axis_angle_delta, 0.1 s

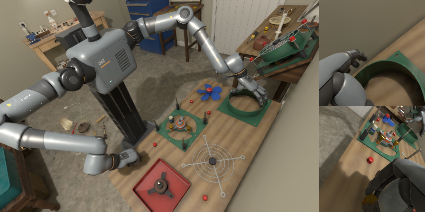R 388 -300 50, 1 -1 -100, 31 95 0, 16, tips 17 30 123, 25 61 125, 6 63 124, -13 40 58. L 720 313 74, 0 0 -100, -99 14 0, 96, tips 17 37 106, 32 -130 107, 6 -131 107, -20 -131 104. Base. Camera 773 -376 731, -51 47 -72, 80 57 -20

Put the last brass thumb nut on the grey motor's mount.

right position: 0.0 0.1 0.1; rotation: 0.00 0.02 1.00 0.5; gripper: 0.1; thumb: 0.2 2.3 -0.8; index: -0.1 -1.2 -0.4; middle: 0.0 -1.2 -0.5; ring: 0.0 0.1 -0.1
left position: 0.0 0.0 0.0; thumb: 0.0 0.0 0.0; index: 0.0 0.0 0.0; middle: 0.0 0.0 0.1; ring: 0.0 0.0 0.0
base: 0.0 0.0 0.0
